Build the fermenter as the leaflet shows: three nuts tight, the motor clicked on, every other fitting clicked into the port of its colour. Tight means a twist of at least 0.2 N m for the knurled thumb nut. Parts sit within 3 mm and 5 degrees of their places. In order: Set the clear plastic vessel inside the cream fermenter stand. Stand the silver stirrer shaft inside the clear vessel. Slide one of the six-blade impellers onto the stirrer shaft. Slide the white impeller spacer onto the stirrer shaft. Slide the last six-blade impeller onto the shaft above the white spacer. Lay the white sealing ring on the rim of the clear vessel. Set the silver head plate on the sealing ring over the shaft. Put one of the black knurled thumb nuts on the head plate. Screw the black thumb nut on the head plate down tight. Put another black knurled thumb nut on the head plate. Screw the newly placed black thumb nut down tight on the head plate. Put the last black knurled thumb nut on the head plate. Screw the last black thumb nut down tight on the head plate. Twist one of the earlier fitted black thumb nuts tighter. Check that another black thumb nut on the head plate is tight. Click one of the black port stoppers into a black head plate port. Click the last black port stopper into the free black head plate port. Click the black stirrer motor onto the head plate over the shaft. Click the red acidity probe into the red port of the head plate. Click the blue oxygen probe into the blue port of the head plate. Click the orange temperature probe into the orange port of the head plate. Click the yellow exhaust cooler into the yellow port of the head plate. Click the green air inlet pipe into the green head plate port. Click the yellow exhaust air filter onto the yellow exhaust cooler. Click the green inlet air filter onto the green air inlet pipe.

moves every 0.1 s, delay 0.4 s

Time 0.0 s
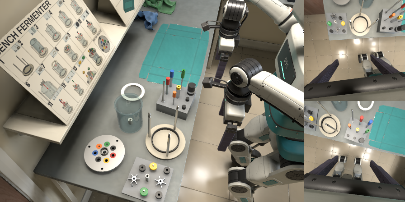C551 R567679434500600500520500598128e594624503 L557677359500600500521500598128e602605299

hold
R500497500 L500497500
R500490500e500491500 L500490500e500491500
R500482500e500482500 L500482500e500482500
R500477500e500478500 L500477500e500478500
R500476500e500478499 L500476500e501478500
R500478500e500479499 L500478500e500479500
R500484500e500481500 L500484500e499480500
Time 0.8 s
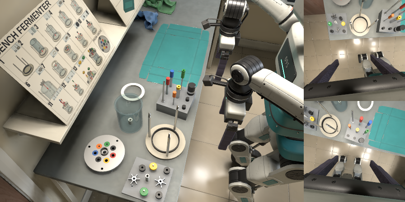C551 R567675434500600500520500598128e595620503 L557673359500600500521500598128e602601299

R500492500e499488501 L500492500e499487500
hold
hold
R500500500
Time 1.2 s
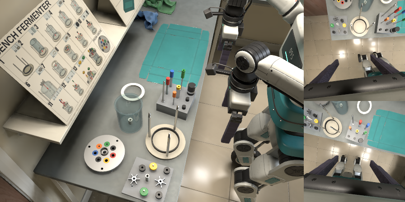C551 R567665434500600500520500598128e595610503 L557663359500600500521500598128e602592299

hold
hold
R497502505
R493505512500501500500
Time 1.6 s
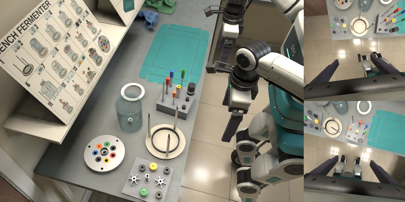C551 R567665434500600500520500598128e594609503 L557663359500600500521500598128e602590299

R486510524500503500500 L500500500
R480514535500505500500
R477516541500508500500
R476517543500509500500
R476517543500510500500
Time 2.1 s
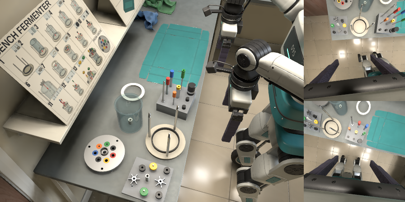C551 R565666438500600500521500598128e595612506 L557663359500600500521500598128e602591299

R476517543500510500500e510510517
R475517543501510501500
R475517543501510501500
R476518542500510500500
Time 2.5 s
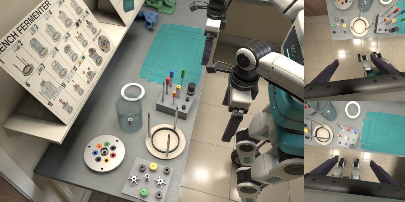C551 R555674456500600500533500594128e600619516 L557663359500600500521500598128e602591299

R476517542500510500500
R478515539501508501500
R482513533501505501500
R487509523501503501500
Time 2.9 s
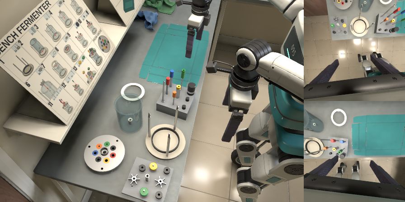C551 R544681475500600500547500588128e603624522 L557663359500600500521500598128e602590299

R491506514
R495503507
R499501502500500500500
R500500500
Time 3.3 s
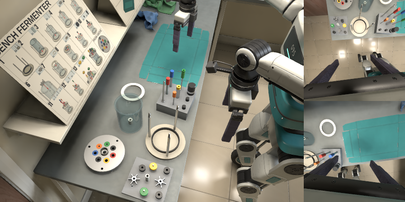C551 R535688491500600500556500583128e603627523 L557663359500600500521500598128e602590299

hold
hold
B500500495
B500500485
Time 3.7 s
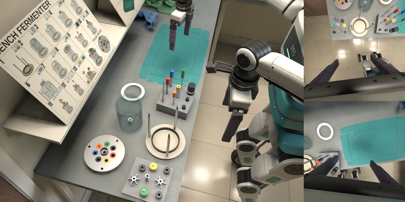C551 R534689493500600500557500582128e603628523 L557663359500600500521500598128e602590299

B500500473
R501500501 L500500501 B500500461
L500500501 B500500450
R501500501 L500500501 B500500441
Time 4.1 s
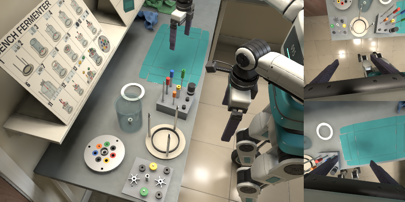C551 R535689496500600500558500581128e605628524 L556663361500600500523500597128e600590300

B500500434
R500500501 L500500501 B500500429
B500500426
R501500500500501500500 B500500424
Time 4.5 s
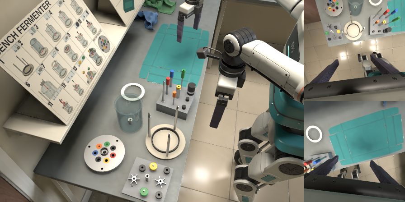C551 R550689513500600500570500572128e623628530 L550663376500600500537500593128e585590310

B500500425
B500500429
B500500435
B500500442
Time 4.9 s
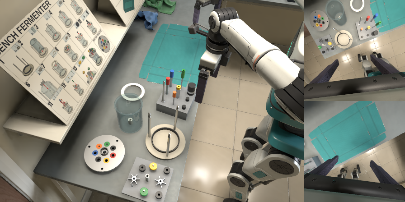C551 R577689534500600500584500554128e652628535 L546663401500600500557500582128e565590329

R499499500 B500500451
B500500461
R499500499 B500500473
R499500499 L499500499 B500500485
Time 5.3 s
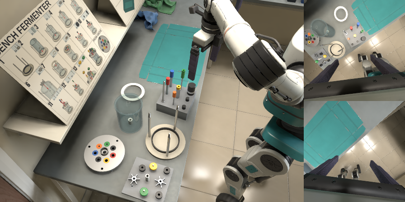C551 R604689547499600500594501535128e678628533 L547663423500600500572500569128e551590349

R498500499500499499500 B503500496
B513500501
R499501501500500500500 L499500500 B527500501
B541500500
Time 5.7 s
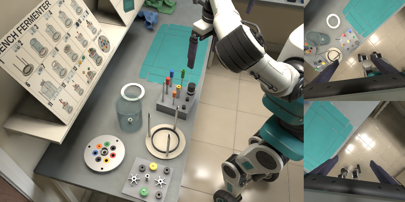C551 R617689551499600500596501527128e689628530 L549663433500600500578500562128e546590358

B551500500
B556500500
B557500500
B553500500
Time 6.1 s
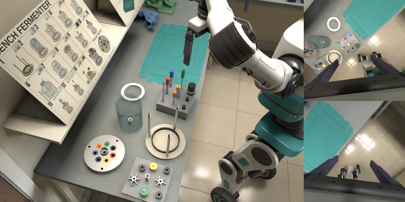C551 R610689559500600500596500528128e682628539 L543663440500600500578500563128e540590366

B545500500
B533500500
B519500500
B506500501
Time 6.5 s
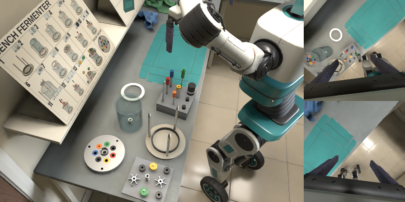C551 R594689579500600500596500528128e666628558 L527663460500600500578500563128e524590385

B499500507
B498500518
B500500530
R498500500 L499501500 B501500540
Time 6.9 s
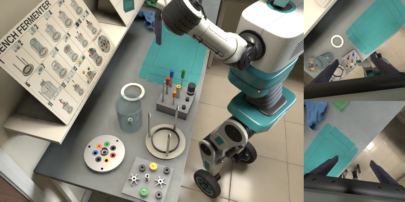C551 R587689587500600500596500528128e659628566 L520663468500600500578500563128e518590393

B501500548
L500500499 B500500556
R500500499 B500500563
L500500499 B500500569
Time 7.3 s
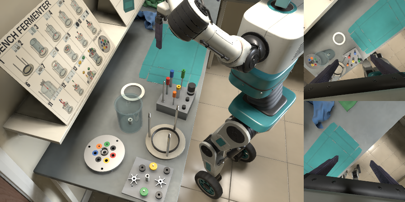C551 R576689582500600500593500536128e649628567 L519663458500600500572500569128e523590383

L500500499 B500500574
R499500500 B500500577
B500500578
B500500578
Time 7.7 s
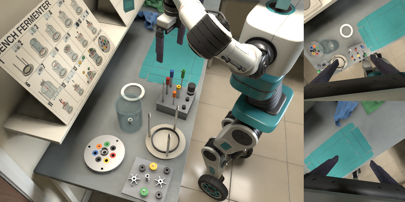C551 R550689570500600500585500553128e625628569 L518663437500600500558500581128e536591364

B500500576
B500500573
B500500568
B500500562
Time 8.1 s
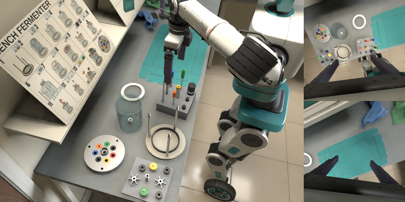C551 R521689547500600500570500571128e594628565 L522663411500600500537500593128e557591344

R501500500 B500500555
B500500547
R500500501 B500500538
L500500501 B500500528
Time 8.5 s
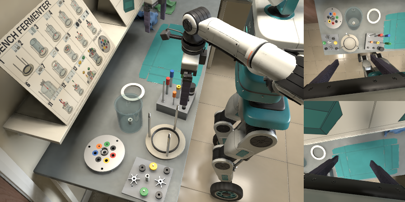C551 R501689523500600500553500585128e569628555 L531663389500600500517500599128e579591332

R500500501 B500500517
R501500502 L499500501
hold
hold
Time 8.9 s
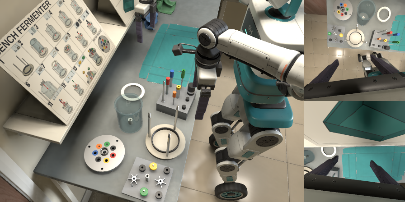C551 R493689507500600500543500590128e556628547 L538663378500600500504500600128e593591327

hold
hold
hold
L500499498500499500500
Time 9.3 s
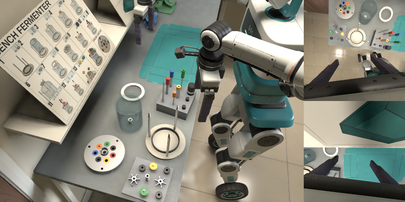C551 R492689506500600500542500591128e555628547 L538663377500600500504500600128e594590326

L499499495501498501500
L499498492501497501500
L499497489501496501500e510502495
L499497485502494502500e514503494
L499497483502493502500e516507490
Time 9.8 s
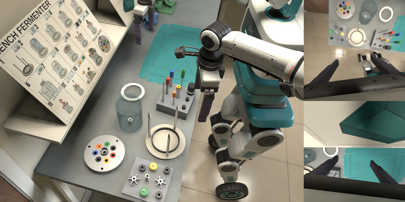C551 R492689506500600500542500591128e555628547 L538663377500600500502500600128e594591326

L500497481503492502500e516509489
L500498479503492502500e518511488
L501499478504491503500e519514487
L502500478505491502500e519517486
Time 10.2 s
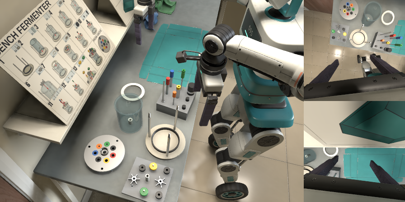C551 R492689506500600500542500591128e555628547 L538662371497600503495497600128e600593322

L503502478506491502500e518519487
L503505480506491502500e517522487
L503507483507492501500e515525487
L502510486508493500500e512527487
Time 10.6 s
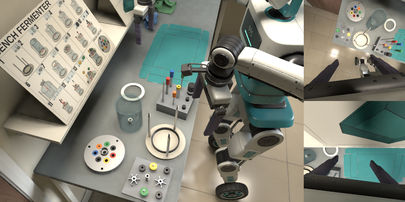C551 R492689506500600500542500591128e555628547 L538661362493599509482490598128e608600316

L501512489508494500500
L501514494508496500500
L499516499509497500500e501534490
L497516505509498499500e495536491
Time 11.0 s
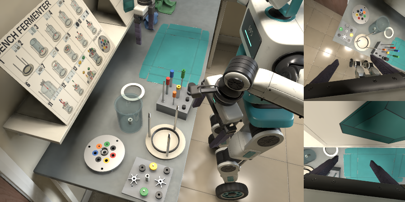C551 R492689506500600500542500591128e555628547 L539663354489598519470479593128e615612310

L496517510508500498500e489534493
L495517514507503498500e485531495
L493515519506505499500e480528496
L492514522505506498500
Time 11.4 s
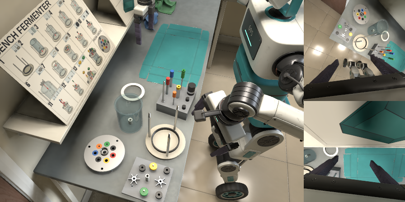C551 R492689506500600500542500591128e555628547 L539670352487594532465466587128e615626305

L491512525503507498500e472524501
L491510527502508499500e469520503
Re501500500 L491508528500509499500e470510505
L492506527498509500500e468504507
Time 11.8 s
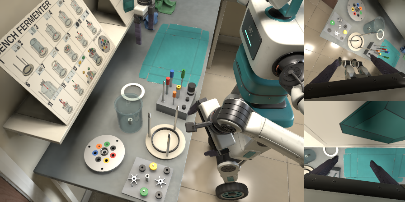C551 R492689506500600500542500591128e555628547 L536676359492590542468457585128e607639304

L492504527496510500500e465499509
L493503524495510500500e467495510
L493502520494509501500e470492511
Re500499500 L494500517492509501500e472489512
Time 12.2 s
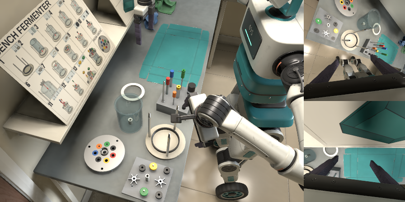C551 R492689506500600500542500591128e555627547 L533681370499590544478457587128e593645307

Re500500500 L494500514491508502500e474485512
L494499512491507502500e477484513
L495498508491506502500e481483512
L495498505490505502500e484482511
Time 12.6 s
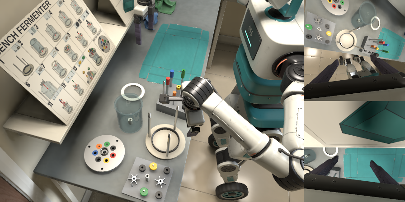C551 R492689506500600500542500591128e555627547 L529682381505593536492465593128e579642312

L494497503490504503500e486482511
L494497501491504503500e489481511
L496497500492503502500e492483509
L496496499493502502500e494487507
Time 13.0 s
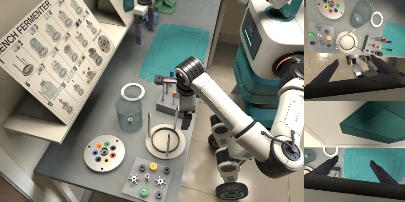C551 R492689506500600500542500591128e555627547 L527681385505598521502479598128e571634317

L496497498494502502500e495488507
L497498498495501502500e497490505
L498498499496501501500
L499498499
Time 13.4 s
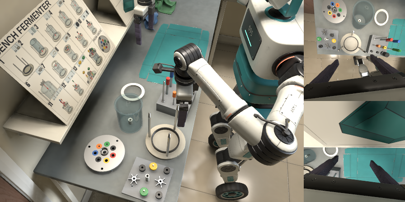C551 R492689506500600500542500591128e555627547 L525680386502600507508492599128e566627321

hold
hold
L499501501
L494504504
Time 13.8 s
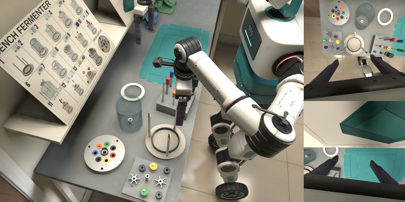C551 R492689506500600500542500591128e555627547 L524679385500600500510500599128e565624323

L487508508
L476514515500499501500e482499517
L466519521500498501500e475500525
L460520524500498500500e472503530
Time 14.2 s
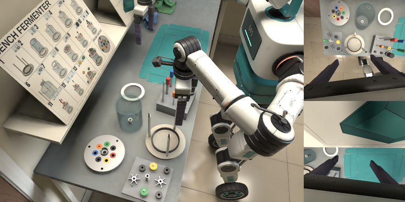C551 R492689506500600500542500591128e555627547 L522680385500600500510500599128e564624324

L458520525500498500500
L457519525500498501500
L456518524500498502500
L455517523500498502500
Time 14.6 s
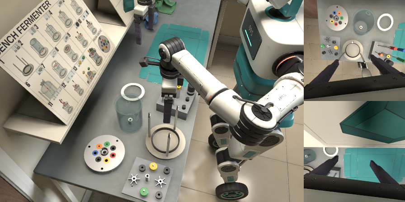C551 R492689506500600500542500591128e555627547 L509687394501600500508500600128e554624334

L456516523500498501500
L461515520500498501500
L468514516
L479512511
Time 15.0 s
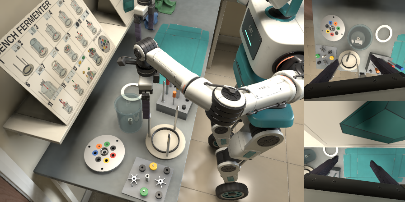C551 R492689506500600500542500591128e555627547 L488696406501600500505500600128e543628352

L489510506
L495505502
hold
L499500500
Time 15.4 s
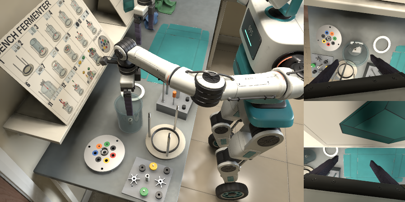C551 R492689506500600500542500591128e555627547 L476701412501600500503500600128e537633368

hold
hold
hold
hold
L499506501
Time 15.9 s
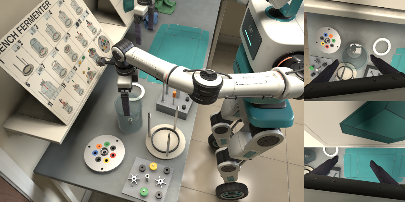C551 R492689506500600500542500591128e555627547 L475702412500600500503500600128e537634370

L498512501
L499515501
L500514501
L500511500
L500508500
hold
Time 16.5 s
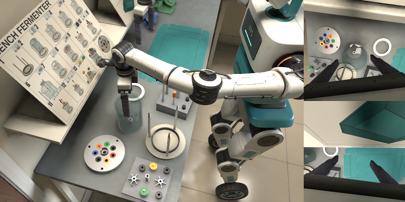C551 R492689506500600500542500591128e555627547 L475706413500600500503500600128e537636370

hold
L500500500500500500481
hold
hold
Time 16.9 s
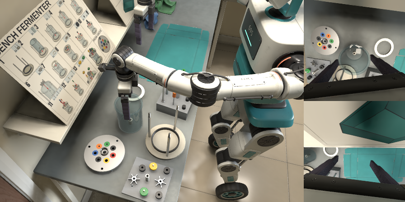C551 R492689506500600500542500591128e555627547 L475710413500600500503500600128e537638371

hold
hold
hold
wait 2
L500492500
